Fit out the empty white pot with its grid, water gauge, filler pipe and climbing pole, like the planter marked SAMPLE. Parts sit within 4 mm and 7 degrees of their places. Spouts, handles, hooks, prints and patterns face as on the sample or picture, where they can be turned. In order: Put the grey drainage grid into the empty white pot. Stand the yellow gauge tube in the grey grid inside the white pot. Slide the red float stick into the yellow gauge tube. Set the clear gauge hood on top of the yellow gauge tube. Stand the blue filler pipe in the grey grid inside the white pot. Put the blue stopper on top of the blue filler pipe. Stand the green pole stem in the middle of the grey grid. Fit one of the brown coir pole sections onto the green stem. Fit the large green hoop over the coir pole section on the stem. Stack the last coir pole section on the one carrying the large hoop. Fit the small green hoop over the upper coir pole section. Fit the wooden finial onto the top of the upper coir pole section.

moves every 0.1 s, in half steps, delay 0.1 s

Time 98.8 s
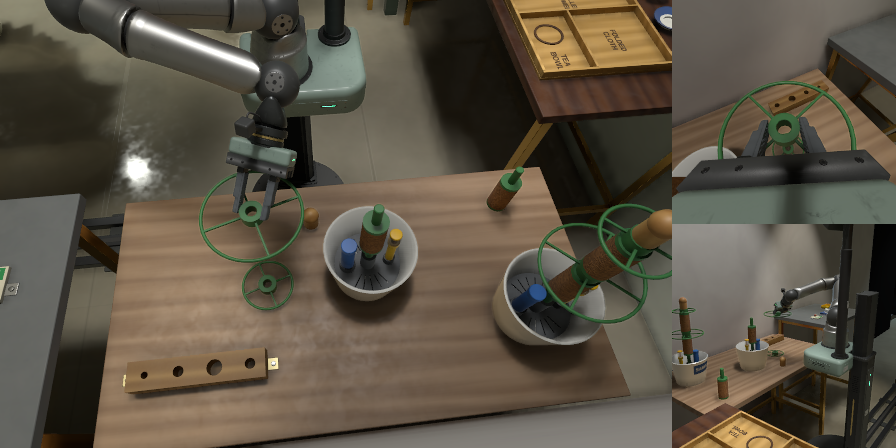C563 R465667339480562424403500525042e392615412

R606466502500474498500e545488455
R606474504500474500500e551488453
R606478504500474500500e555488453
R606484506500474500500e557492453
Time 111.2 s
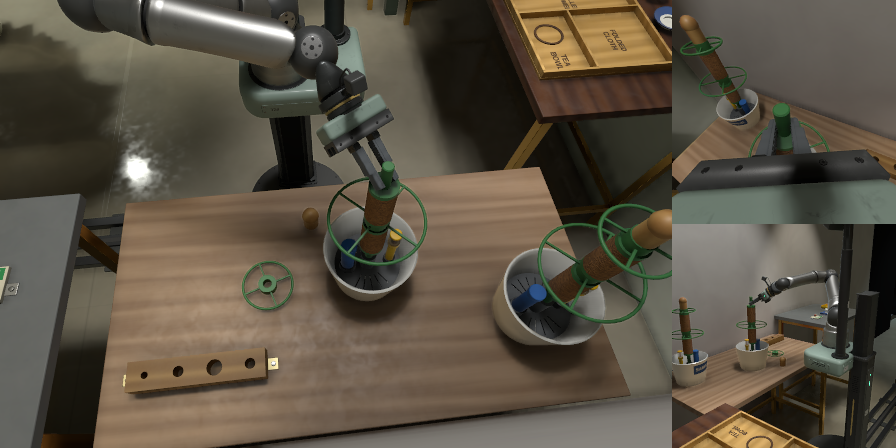C563 R522644342552552432421500439018e404608403

hold
R500520498508500504500
R500514498
R500510498508500506500
R498506500
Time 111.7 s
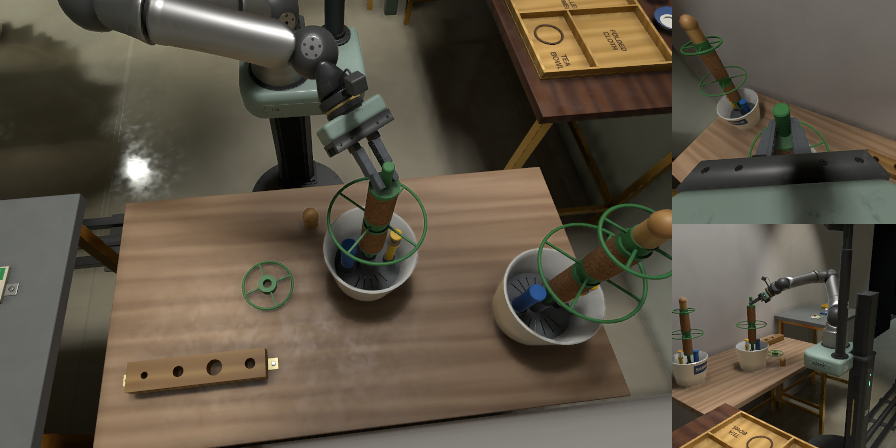C563 R522644342552553433421500439018e404607403

hold
hold
R500506500504502502500
hold
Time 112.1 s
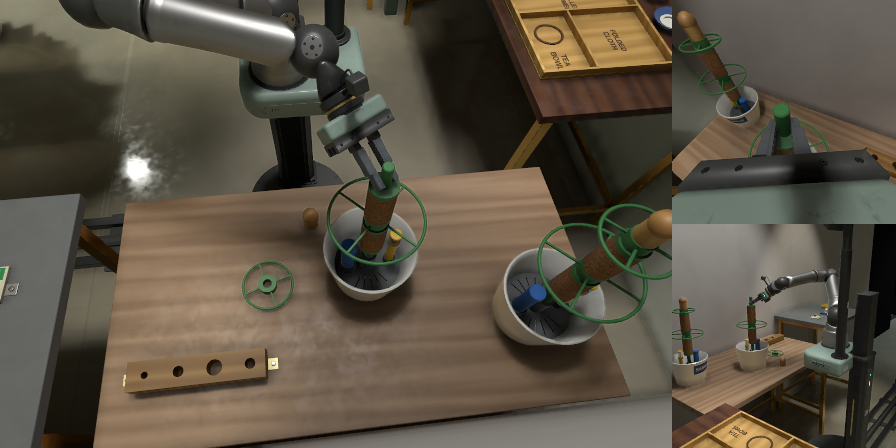C563 R522644342552554434421500438018e404606404

hold
R498504500
R498504500504500502514
hold
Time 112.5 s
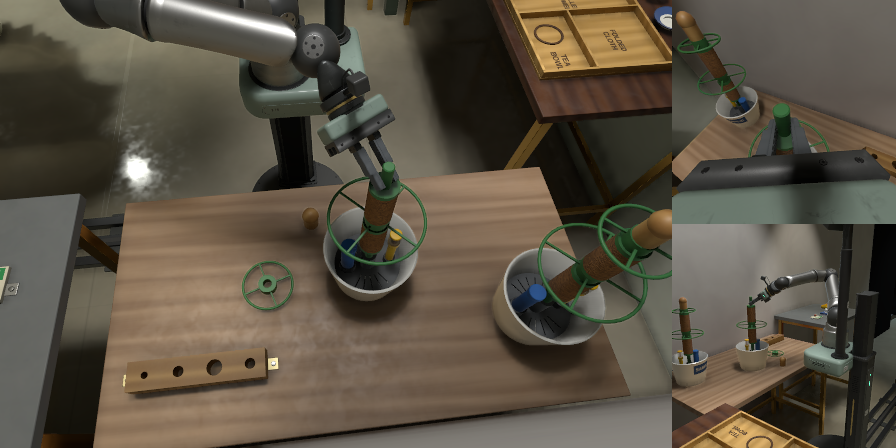C563 R522644342551555434421500439018e404606404

hold
hold
R500502500
R496494506
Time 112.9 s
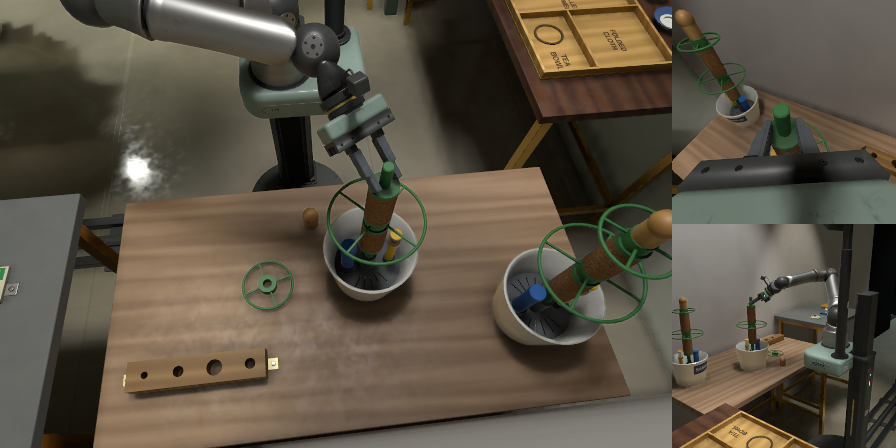C563 R522644342551555434421500439032e404606404

R488482514
R474468524500502500500
R460466527500506500506
R436484523502512500500e457500553
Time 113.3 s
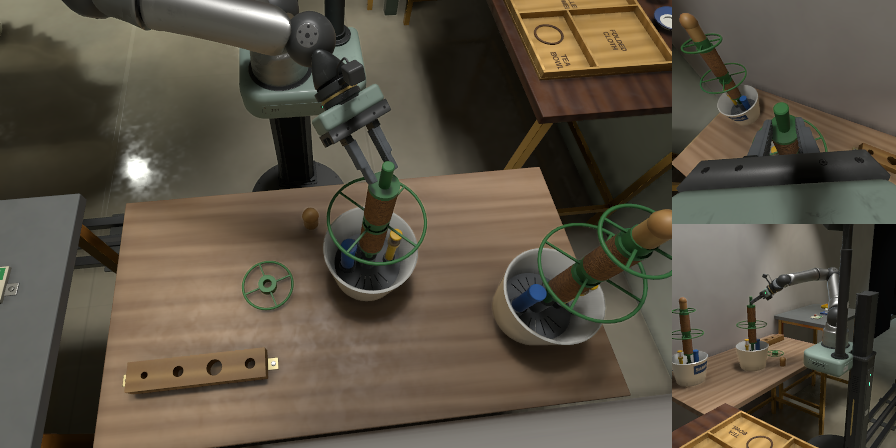C563 R519640345550556434420500439032e402604408

R414508517502518500511e449512561
R406534500502524500500e455518553
R414556485502528502506e467520533
R428570473502528502500e480522510
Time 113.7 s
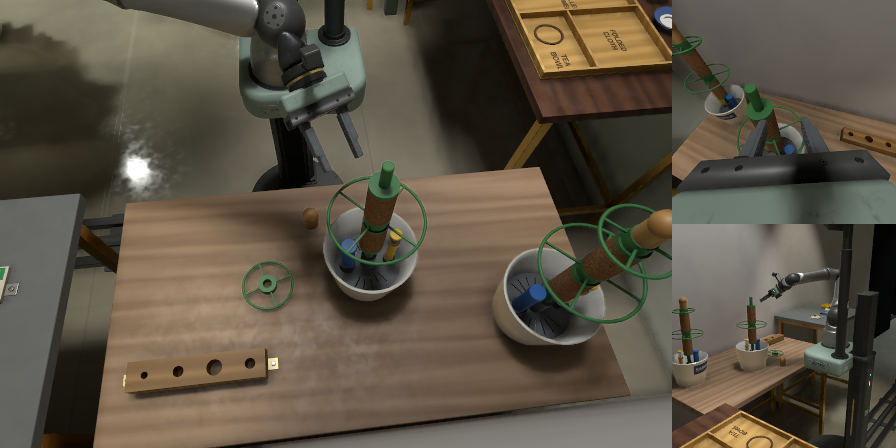C563 R501641348541557428413501451048e392605421

R437580469502528502506e486524494
R447588469502526500500e494530478
R454590471502526500505e497540466
R460594473502524502500e501546458
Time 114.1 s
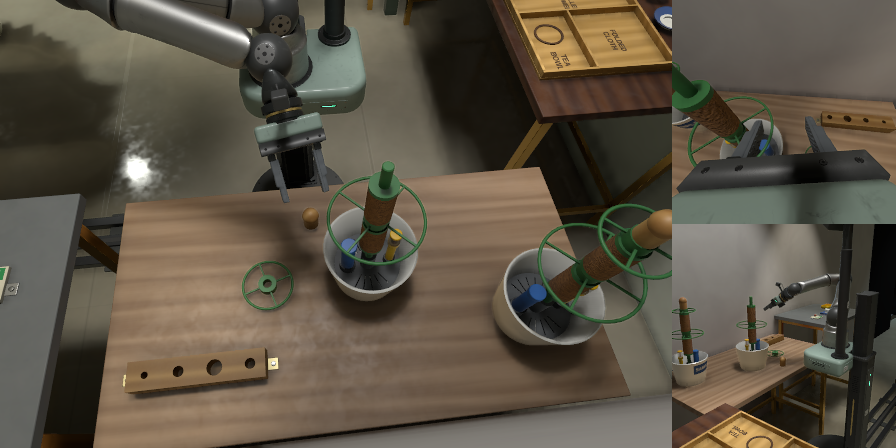C563 R487659342525558422405501470060e389612420

R462596475502524502503e503552456
R464596479502524500500e503558456
R466598485502524500500e505564456
R468600489502522500500e507570460
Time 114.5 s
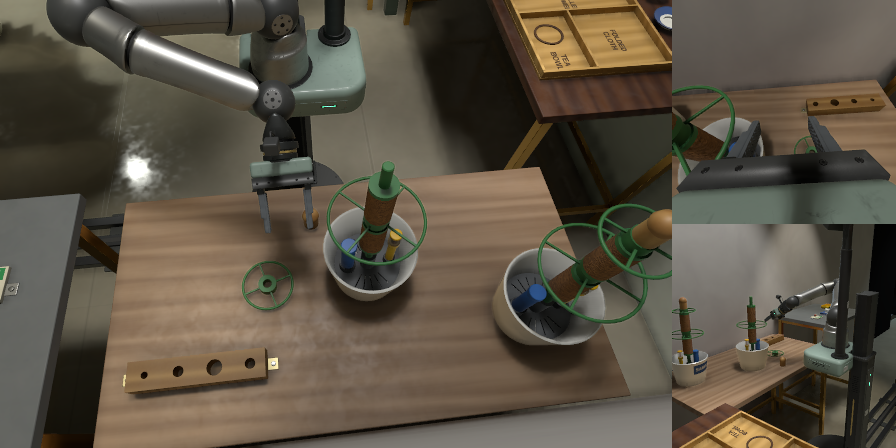C563 R479677337512559420401501486068e389624411

R470600493502522502500e505572464
R470600497502522502500
R470600499502522500500
R470600503502522500500
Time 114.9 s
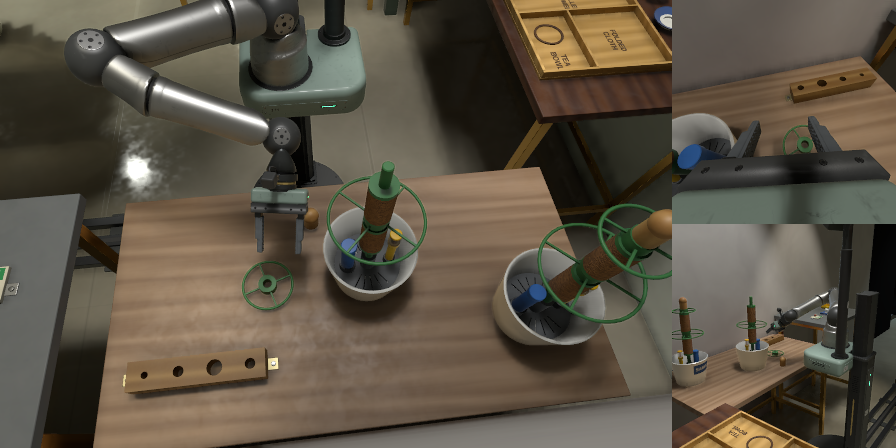C563 R471702334496560420400500505068e390640403

R472598510502520500500
R472592512502518500500
R476580512502516500500
R482556508500512500500e502546500
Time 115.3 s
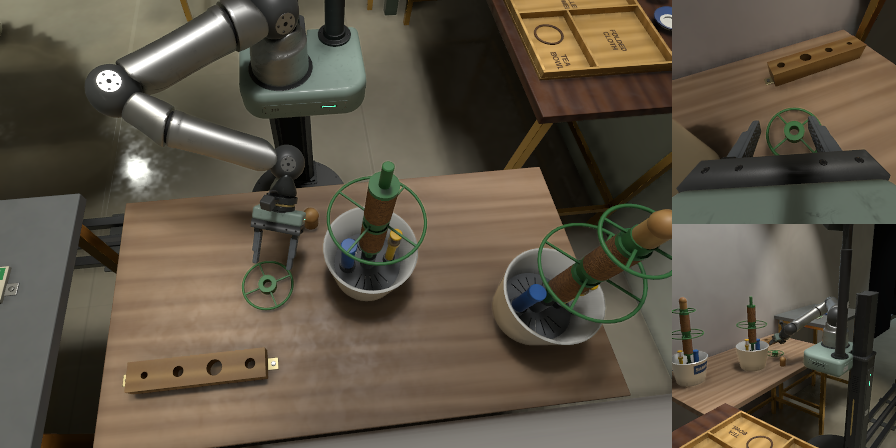C563 R465724336484561422402501521068e391656399

R490534504500506500500e504534502
R494516502
hold
hold
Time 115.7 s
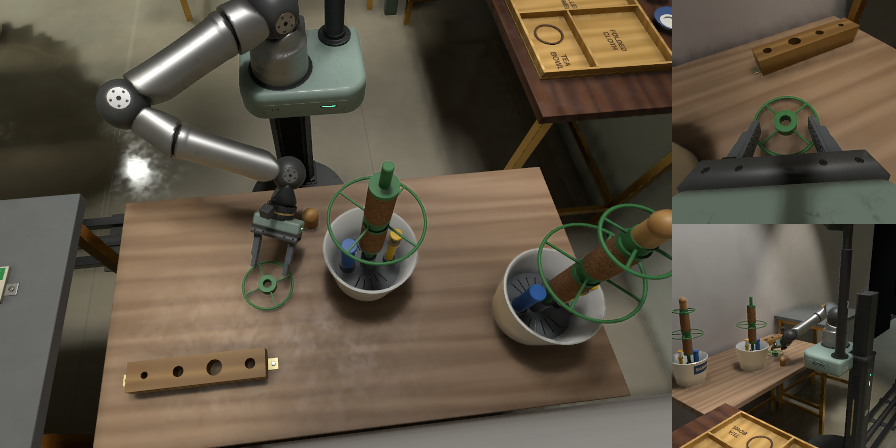C563 R462733337480561424403500526068e392663399

hold
R498510494
R496520486500500500497
R492532476
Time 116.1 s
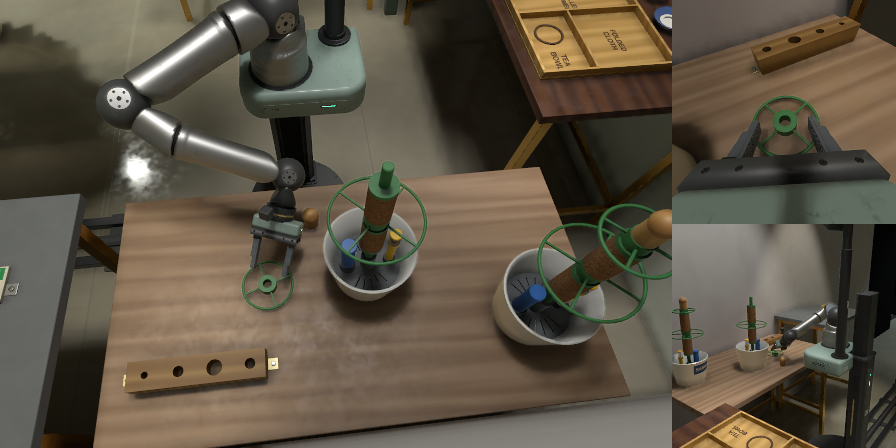C563 R461735336480561424403500526068e392663399

R492540472500500500494
R492534476
R496524484
R498512492
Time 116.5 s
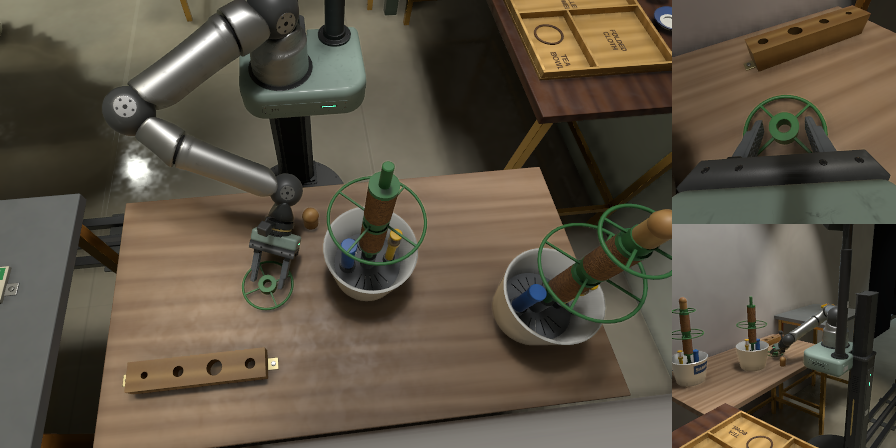C563 R460742331479561424404500526059e393667398

hold
hold
R500500500500500500460
R500500500500500500460
R500500500500500500460
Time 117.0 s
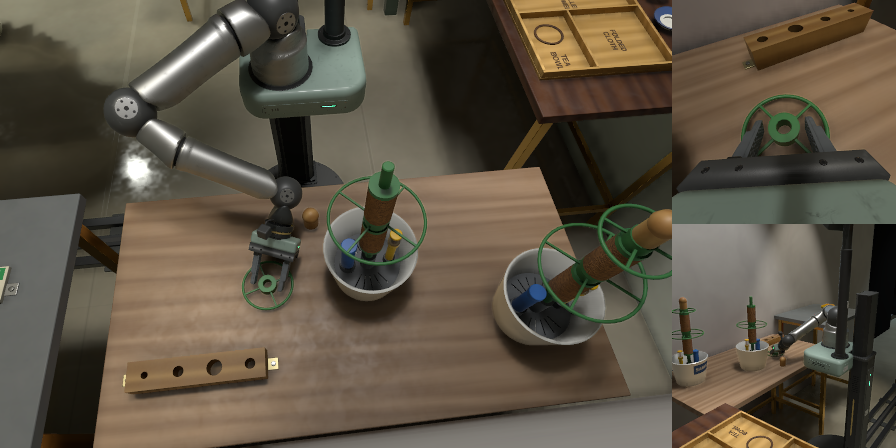C563 R460743330480561424403500526053e394668398

R500500500500500500490
R500500500500500500490
R500500500500500500490
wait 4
R500486500
R502466500
R508440502500496500500
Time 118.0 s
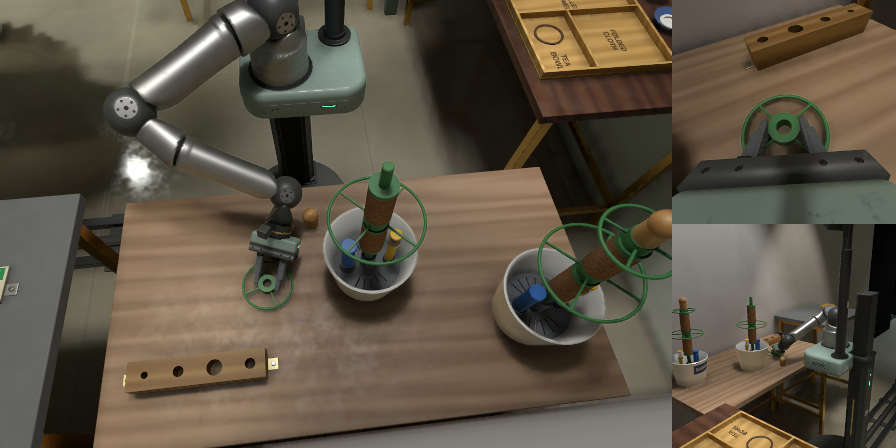C563 R460742330480561424403500526042e393667398

R514420504500490500500
R518404502500488500500
R520396500500486500500
R522394500500486502500e492422514
